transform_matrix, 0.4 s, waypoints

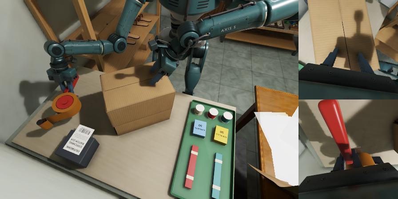R 527 -496 118, 33 4 -94, -14 99 -1, 22. L 456 -90 246, 10 -50 -86, -98 -19 0, 61. Base. Camera 883 -5 682, -57 -14 -81, -22 98 -1
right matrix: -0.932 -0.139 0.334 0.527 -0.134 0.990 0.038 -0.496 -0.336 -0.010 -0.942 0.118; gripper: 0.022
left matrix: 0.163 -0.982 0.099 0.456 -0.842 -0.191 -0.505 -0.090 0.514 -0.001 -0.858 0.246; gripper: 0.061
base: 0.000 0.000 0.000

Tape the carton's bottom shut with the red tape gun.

right matrix: -0.923 -0.171 0.344 0.534 -0.162 0.985 0.053 -0.472 -0.348 -0.006 -0.938 0.132; gripper: 0.000
left matrix: 0.165 -0.981 0.099 0.457 -0.845 -0.193 -0.499 -0.090 0.509 -0.001 -0.861 0.239
